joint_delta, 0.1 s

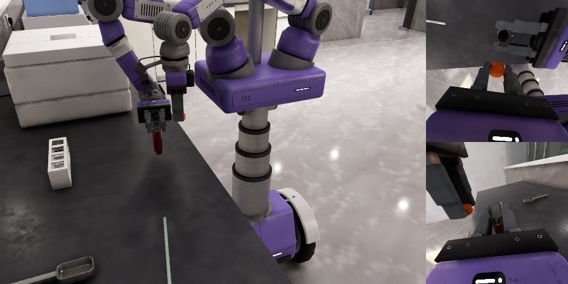R joints 101 51 7 137 94 88 -27, 233 -427 158, 98 -19 0, -19 -98 -1, 26. L joints -73 78 -12 55 5 66 141, 245 -367 188, 0 0 -100, -97 26 0, 33. Torso joints 286. Camera 1088 -599 588, -81 32 -49, 37 93 -1

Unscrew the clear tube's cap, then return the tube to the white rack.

R535499506502554534501474 L506516519517482465422467
